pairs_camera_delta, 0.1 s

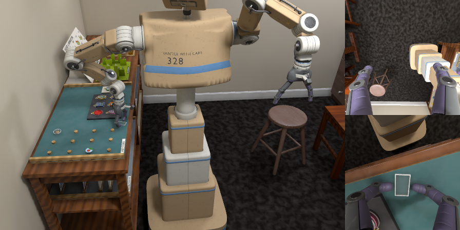R -289 50 1769, 2 82 57, -28 56 -78, 36, tips 0 -26 130, 0 26 130. L 491 -62 1259, 2 81 58, -99 7 -8, 126, tips 0 75 146, 0 -74 147. Base. Camera 1070, -1 -82 -58

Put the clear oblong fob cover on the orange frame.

R: position x=+0 y=+0 z=+0 grip=-8 thumb thumb_x=+0 thumb_y=+2 thumb_z=-1 index index_x=+0 index_y=-6 index_z=-1 | L: position x=+0 y=+0 z=+0 rotation rx=-0.1 ry=+0.0 rz=+0.0 | base forward=+0 left=+0 turn_left=+0.0
